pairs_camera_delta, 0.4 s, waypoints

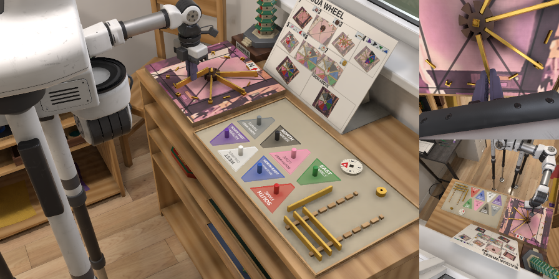R -56 -208 1588, 3 76 65, 68 46 -57, 5. Base. Camera 939, -4 -76 -65

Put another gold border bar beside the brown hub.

position x=+2 y=+9 z=+10 grip=-5 | base forward=+0 left=+0 turn_left=+0.0
